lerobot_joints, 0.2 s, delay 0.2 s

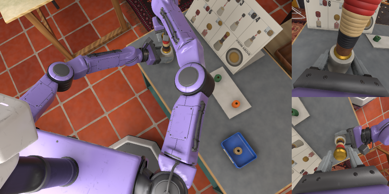R joints 97 7 63 45 -38 -92 34, 651 -100 200, 0 0 -100, -44 90 0, 50. L joints 67 2 66 43 30 -12 62, 653 -102 45, 49 -73 -47, -83 -56 0, 67. Torso joints 755. Base. Camera 131 -242 1070, 25 17 -95, 25 -96 -11
{"right_j1.pos": 97.0, "right_j2.pos": 7.2, "right_j3.pos": 62.5, "right_j4.pos": 44.5, "right_j5.pos": -38.3, "right_j6.pos": -91.5, "right_j7.pos": 33.8, "right_grip.pos": 53, "left_j1.pos": 67.2, "left_j2.pos": 1.9, "left_j3.pos": 65.9, "left_j4.pos": 42.7, "left_j5.pos": 30.2, "left_j6.pos": -12.4, "left_j7.pos": 62.2, "left_grip.pos": 71, "t1.pos": 754.8, "forward.pos": 0.0, "left.pos": 0.0, "turn_left.pos": 0.0}

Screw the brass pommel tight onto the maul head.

{"right_j1.pos": 93.1, "right_j2.pos": 8.2, "right_j3.pos": 71.9, "right_j4.pos": 43.6, "right_j5.pos": -45.2, "right_j6.pos": -96.3, "right_j7.pos": -23.2, "right_grip.pos": 53, "left_j1.pos": 67.0, "left_j2.pos": 1.7, "left_j3.pos": 65.9, "left_j4.pos": 42.3, "left_j5.pos": 30.3, "left_j6.pos": -12.6, "left_j7.pos": 62.2, "left_grip.pos": 61, "t1.pos": 755.2, "forward.pos": -0.1, "left.pos": 0.0, "turn_left.pos": 0.0}
